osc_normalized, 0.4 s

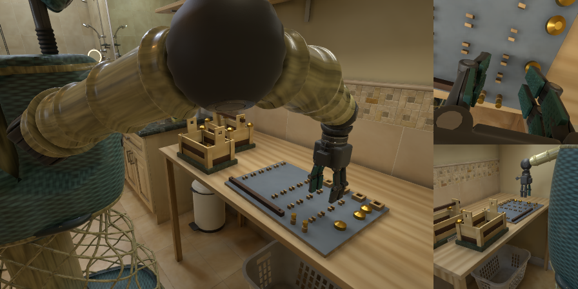R 756 -372 106, 0 1 -100, 27 -96 -1, 52. Base. Camera 283 -859 491, 27 89 -36, 95 -30 -3

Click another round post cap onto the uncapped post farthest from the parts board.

[0.087, -0.304, -0.184, 0.000, 0.000, 0.000, 0.06, 0.000, 0.000, 0.000]
